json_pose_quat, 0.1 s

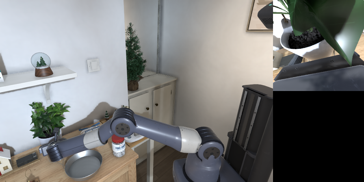R 790 -303 55, 40 -81 -42, -90 -43 -1, 102. Base. Camera 442 483 648, -16 -92 -37, -98 18 -2
{"arm": {"position": [0.790, -0.303, 0.055], "rotation": [0.281, 0.712, -0.451, 0.458], "gripper": 0.102}, "base": [0.000, 0.000, 0.000]}

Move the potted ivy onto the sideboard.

{"arm": {"position": [0.788, -0.298, 0.055], "rotation": [0.282, 0.712, -0.451, 0.458], "gripper": 0.092}}
